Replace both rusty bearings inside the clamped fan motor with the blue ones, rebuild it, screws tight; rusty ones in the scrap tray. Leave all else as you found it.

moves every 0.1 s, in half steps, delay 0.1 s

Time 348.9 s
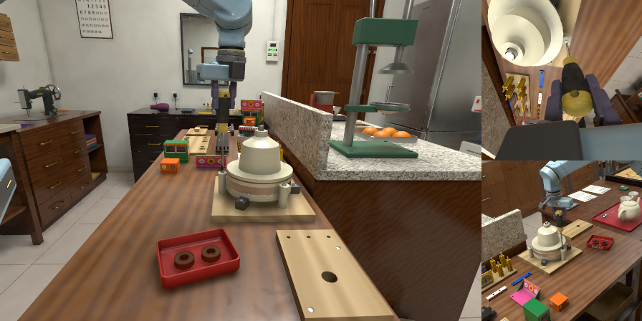C518 R495518406498600501407498463031e424437382

R499506486498620501500
R497506487498620501500
R495498491498590501500
R497488497500542500500
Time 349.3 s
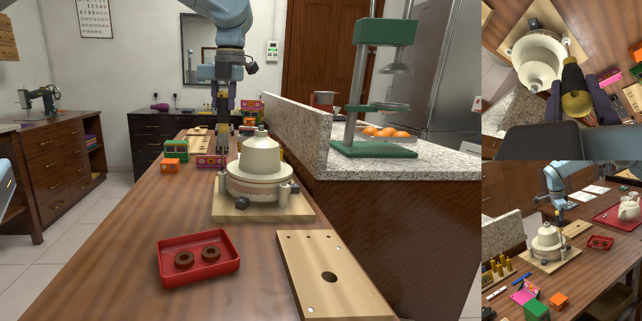C518 R495518403499600502412498547031e420438388

R500484503500480500500
R505488509501422502500
R504498515501392502500
R501500517500384500500
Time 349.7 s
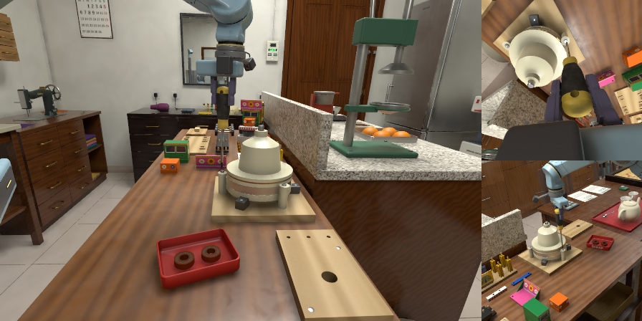C518 R495516404498600502402498520031e420438387

R495498517500382500500
R493498516501382502500
R490500513501384502500
R486500511500382500500
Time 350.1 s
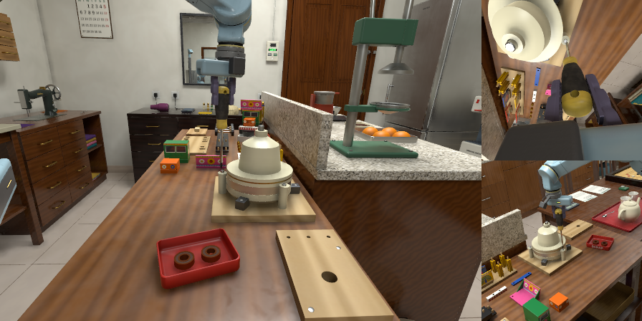C518 R494516408497600499430498429031e424436380

R485500507500380500500
R484500503500382500500
R483500498501384502500
R482500497501380502500
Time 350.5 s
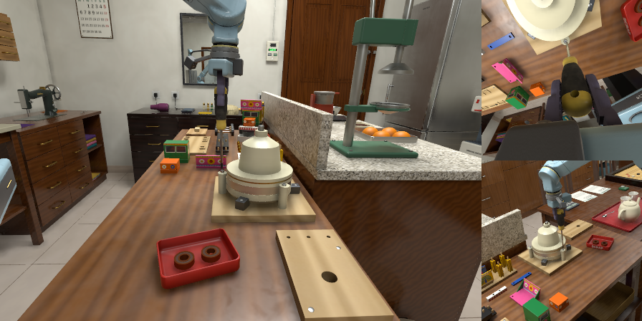C518 R491516409499600497500497400031e425434376

R485500494500382500500
R485500491500380500500
R487498487500384500500
R492500484501386502500
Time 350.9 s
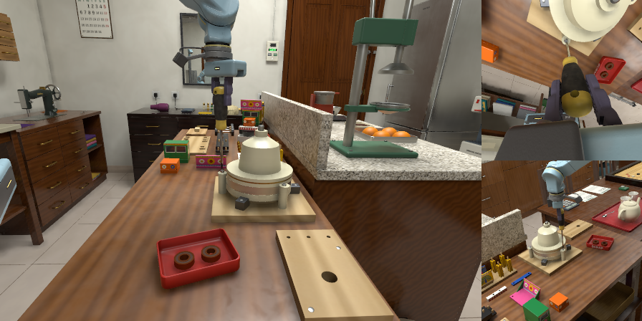C518 R487516407501600497578497437031e426430369

R496500485501386502500
R500500484500392500500
R502498483502390499500
R505500483501390502500
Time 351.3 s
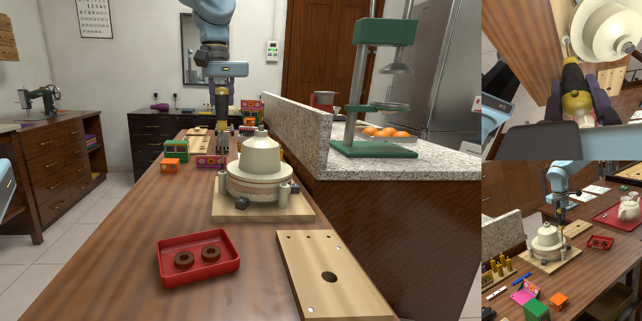C518 R487516403503600499596497526031e428428359

R508500488501394502500
R511500491501396502500
R511498491500398500500
R508500494500430500500
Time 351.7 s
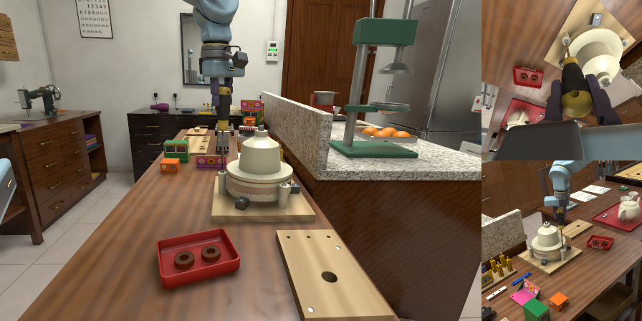C518 R489516401503600501550498587031e433430352

hold
hold
R500498500500500500500
hold
R500500500
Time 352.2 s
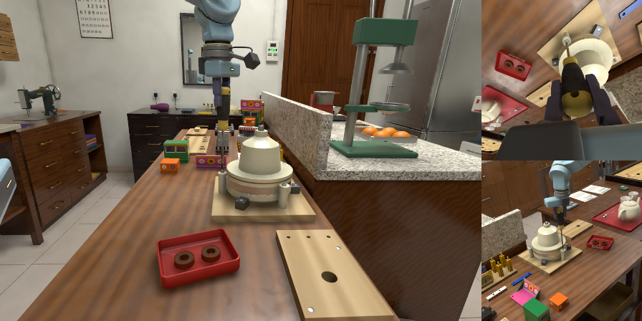C518 R489516401502600501539498592031e433430351

R500508500
R500518500500502500500
R497518503500534500500
R491510508500576500500
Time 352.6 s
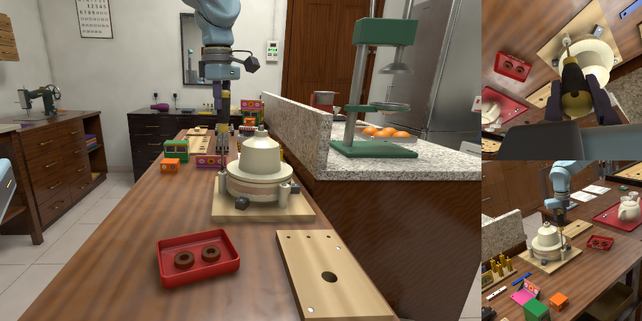C518 R489518401502600501542498591031e434431351

R489508512499600498500
R489508514499606498500
R493508516499610498500
R497508518499614498500
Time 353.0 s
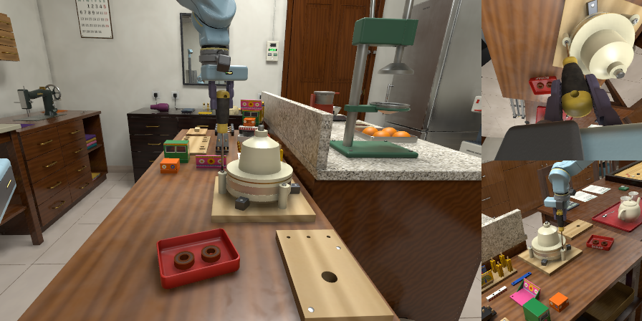C518 R487518403503600499592497540031e430429357

R501508520500614500500
R504508517500616500500
R508508516499616498500
R511508514499616498500
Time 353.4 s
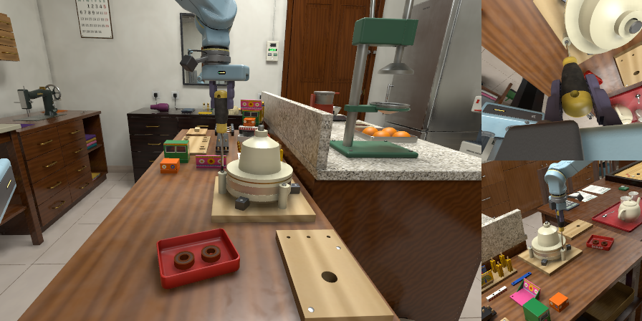C518 R487518407501600497591498458031e427430366

R514508511499620498500
R516508507499622498500
R518508503499620498500
R517508499499620498500
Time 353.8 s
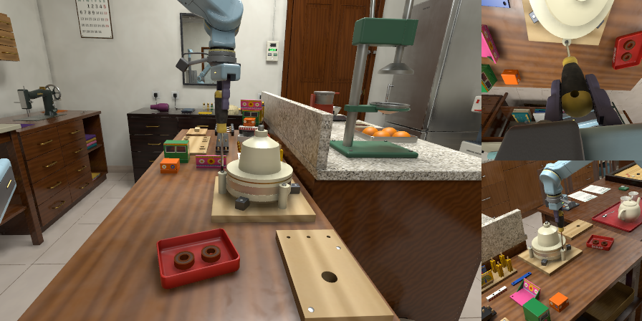C518 R490518409499600497514498401031e426434375

R519508495499622498500
R516508492499620498500
R514508489497620500500
R510506487497620500500
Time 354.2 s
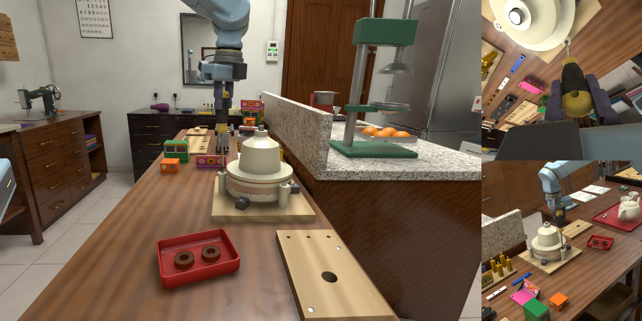C518 R494518408497600500440498420031e425436379

R507506484497620500500
R502506483498620501500
R500506484498622501500
R497506487498622501500
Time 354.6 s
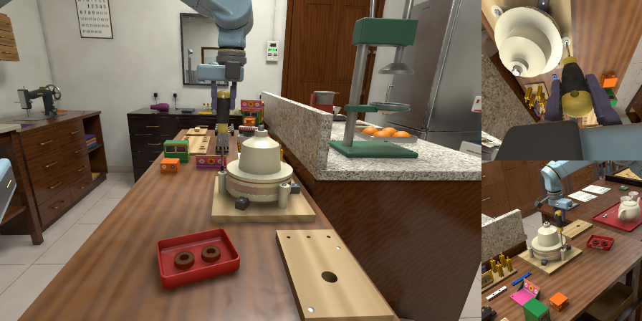C518 R495519404498600502400498508031e422438386

R494504489498608501500
R495494494500564500500
R498484501500512500500
R502484509501452502500
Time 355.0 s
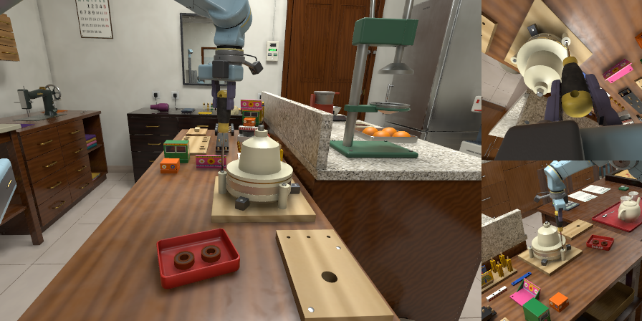C518 R494517403499600502415498552031e419439390

R503494513501404502500
R503500516500384500500
R498500517500382500500
R494498515501382502500
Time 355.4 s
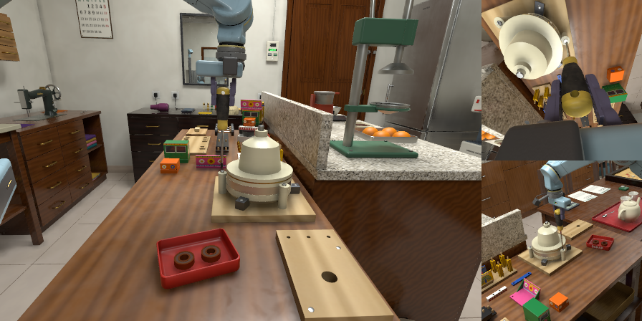C518 R495516406498600501403498476031e422437384

R493500513501384502500
R489500512500384500500
R485500510500382500500
R482500507500382500500
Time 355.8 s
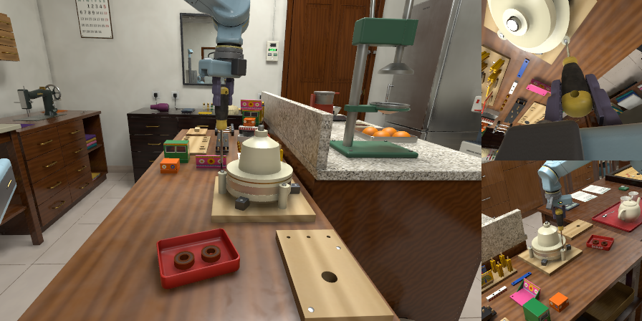C518 R492516409498600498457497410031e424435379

R484500503501382502500
R483500498501380502500
R485498494500380500500
R485500491500380500500
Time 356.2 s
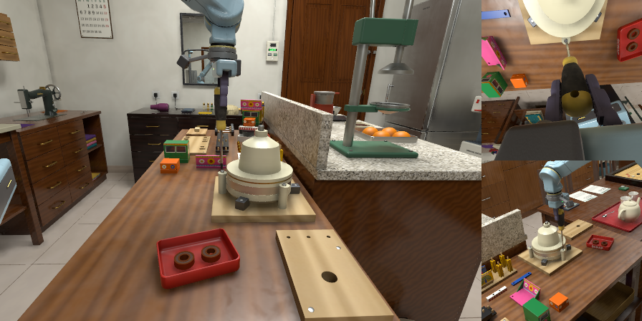C518 R489516409499600497533498405031e425433374

R486500489500382500500
R489500486501384502500
R493498485501386502500
R499500486500390500500
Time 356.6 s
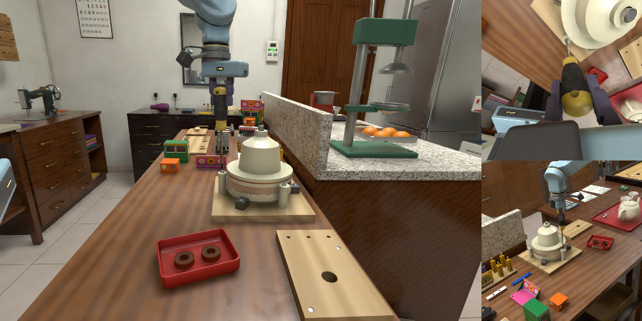C518 R487516406501600497594498465031e426430366

R502500483502390499500
R503500485501392502500
R506498485501394502500
R508500488500394500500
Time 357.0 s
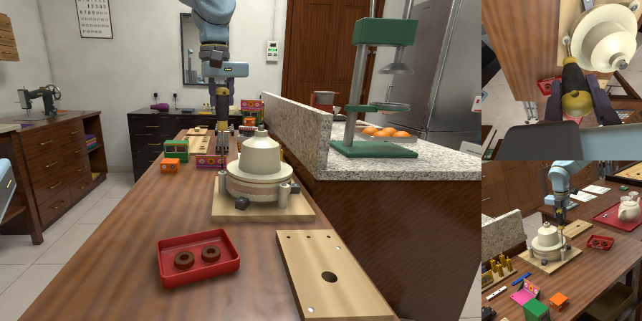C518 R487516403503600499590498544031e429429358

R511500488502394499500
R512500493501412502500
R507500497501452502500
R500500500500486500500
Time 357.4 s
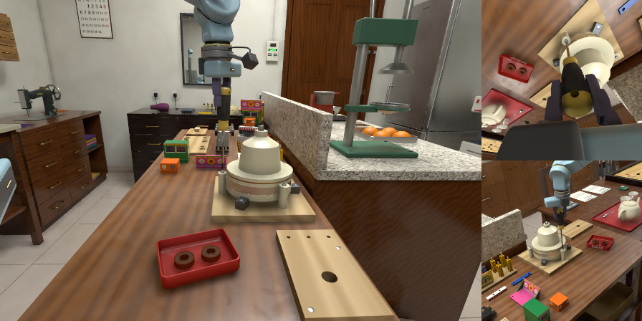C518 R489516401503600501541498591031e433430351

hold
R500498500500500500500
hold
R500500500
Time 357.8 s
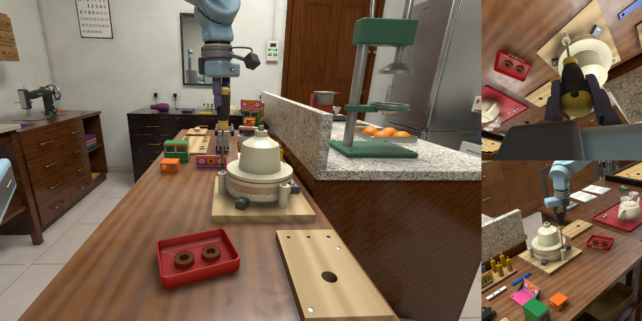C518 R489516401503600501539498592031e433430351

R500504500
R500514500
R498520501500516500500
R493514503500556500500
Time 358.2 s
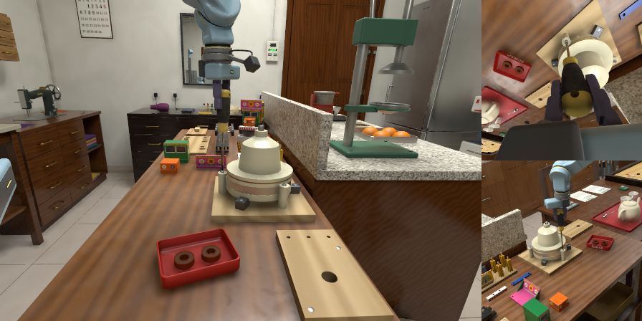C518 R489518401503600501543498590031e434431351

R488508507499590498500
R489508512499604498500
R491508515497608500500
R494508518500612500500
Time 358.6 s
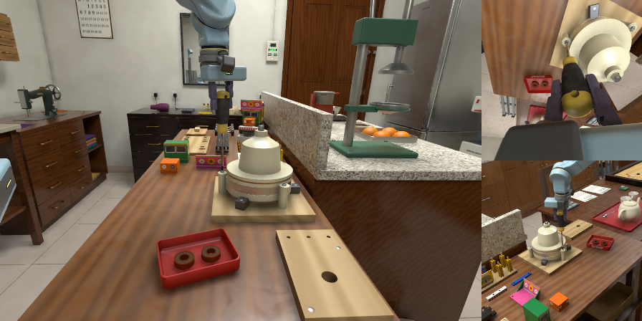C518 R487518403503600499592497540031e429429358

R498508520500614500500
R502508519500616500500
R507508518500614500500
R510508515500618500500
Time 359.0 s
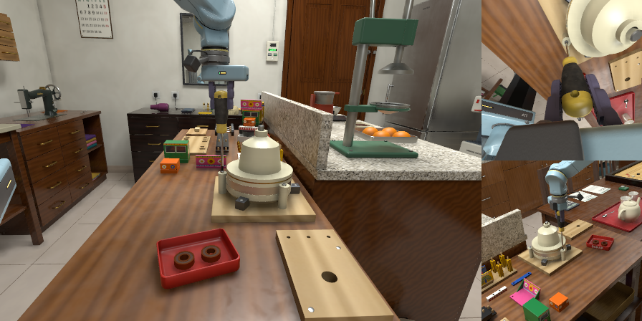C518 R487519407502600497590497457031e427430367

R513508513500618500500
R515508509500620500500
R518508506499622498500
R517508502499620498500
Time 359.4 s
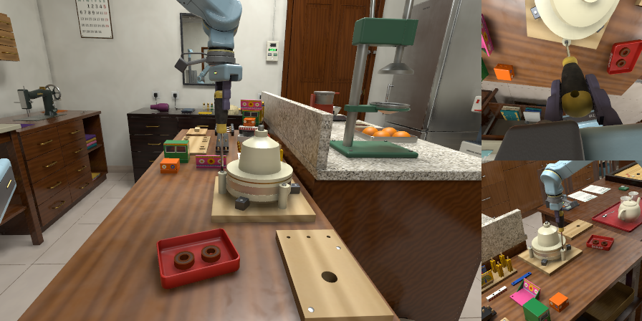C518 R490519409499600497535498406031e426433373

R519508498500620500500
R518508493500620500500
R515508490497618500500
R513508487497620500500
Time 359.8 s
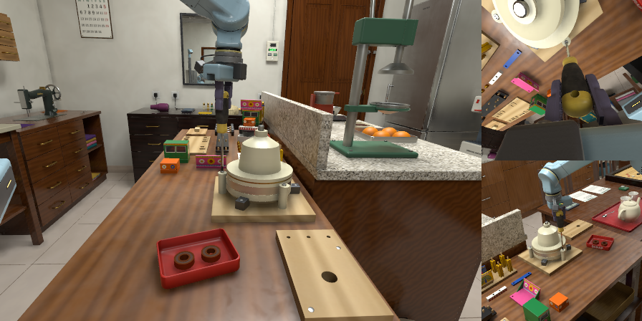C518 R493519408497600499450498414031e425436379

R510508484498620501500
R505508483498622501500
R500508484497622500500
R497508487497622500500
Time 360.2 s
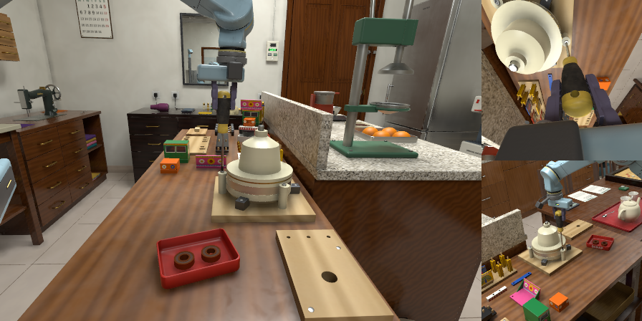C518 R495519405498600502401498486031e423438384

R497508487498618501500
R497500490500590500500
R497488497500542500500
R501484504502482499500
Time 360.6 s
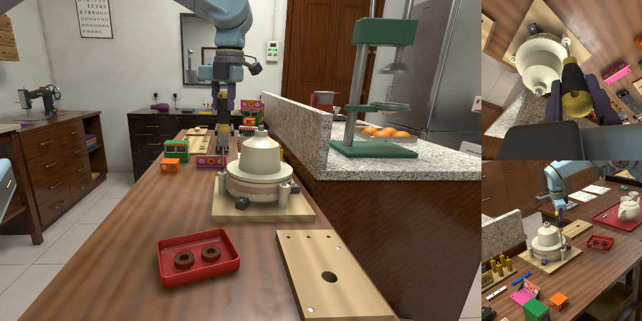C518 R494518403499600502416498555031e419439391

R503490510503424500500
R503496516501390502500
R501500517500382500500
R495500517500380500500
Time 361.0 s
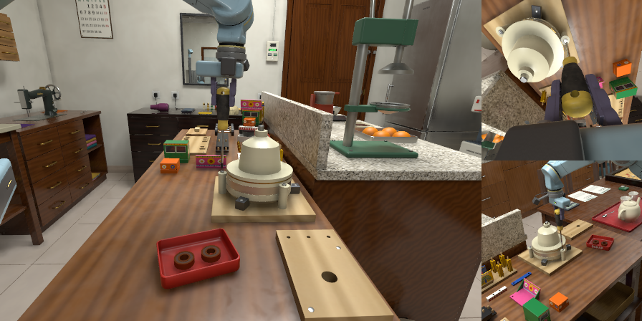C518 R495517406497600502401498488031e422437385

R493498516500380500500
R490500513500382500500
R486500511500382500500
R485500507500380500500
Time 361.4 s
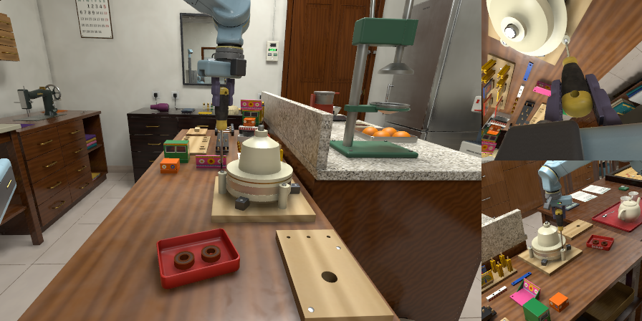C518 R493517409497600499446498416031e424435380

R483500504500380500500
R482500500498384501500
R482500497500380500500
R484500493501382502500
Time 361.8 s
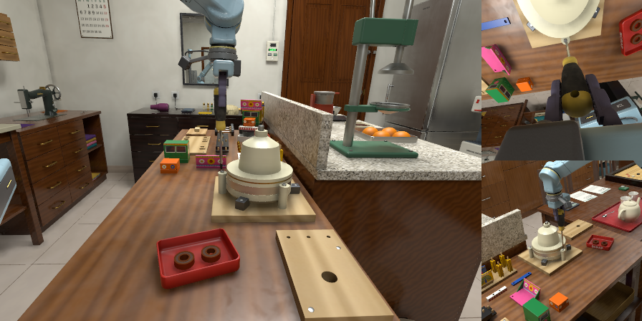C518 R489517409500600497533497406031e425432373

R486500489501382502500
R490498488500382500500
R493498485500386500500
R495500484500390500500
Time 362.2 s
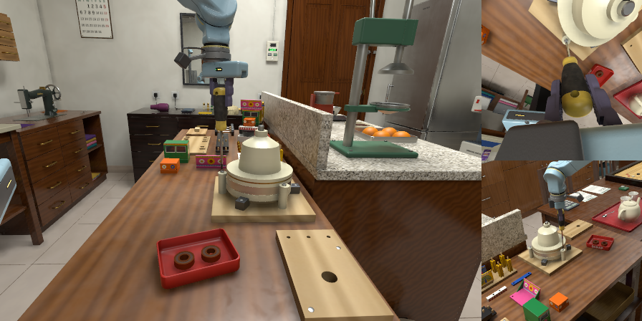C518 R487517406502600497594497465031e426429366

R499500483501390502500
R503498485501394502500
R507500487500392500500
R507500487500392500500
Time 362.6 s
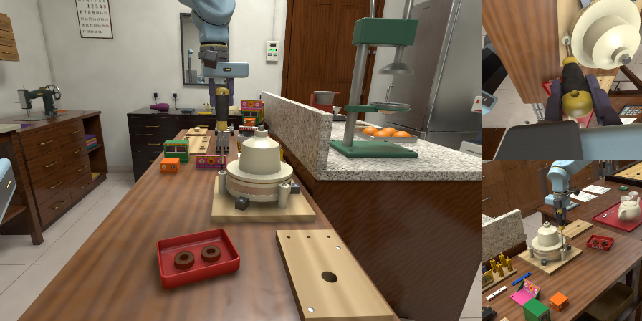C518 R487517403503600499590498544031e429429358

R508500488501394502500
R512500490501400502500
R511500494501432502500
R503500497500470500500
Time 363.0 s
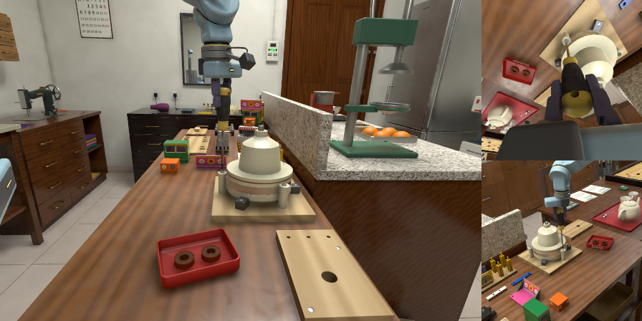C518 R489517401503600501542498591031e433430351

hold
hold
R500510503
R499518506500508500500
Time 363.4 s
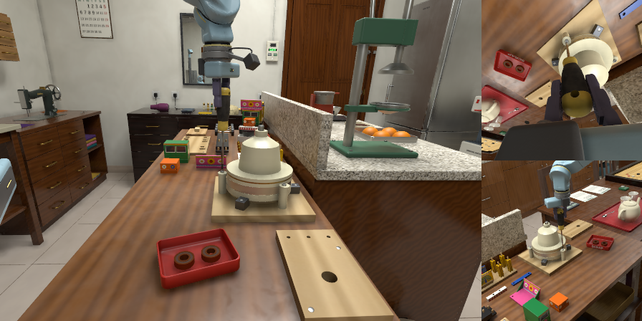C518 R489517401503600501539498592031e433430351

R495514507502542499500
R489506506502582499500
R489508512502602499500
R491508515500606500500
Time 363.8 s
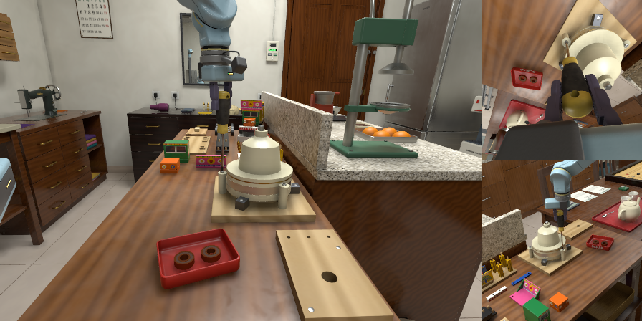C518 R487519402504600500579497561031e431429356

R494508518500608500500
R498506520500612500500
R501506520500616500500
R505506519502620499500
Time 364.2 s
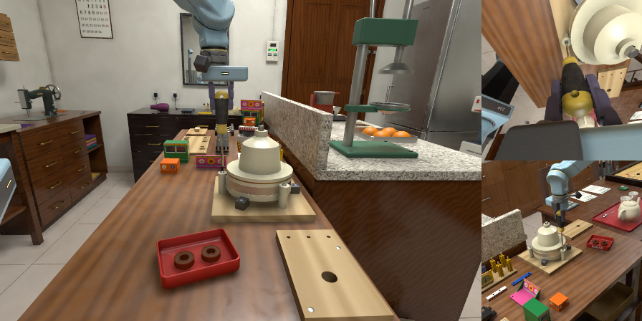C518 R487519406503600497599497484031e427430365

R508506516502620499500
R514506514500620500500
R516506510500620500500
R518506506502622499500
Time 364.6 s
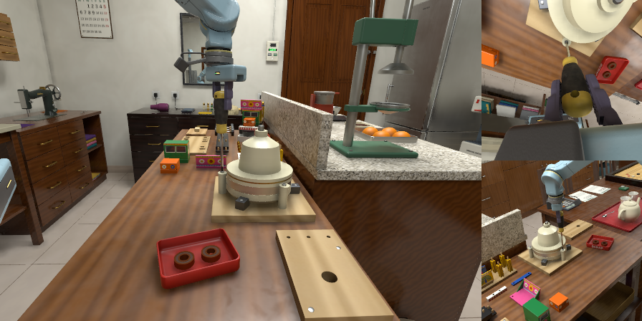C518 R489519409500600496559497420031e426432371

R518506503500622497500
R518506500499620498500
R517506496500622500500
R515506490500622500500
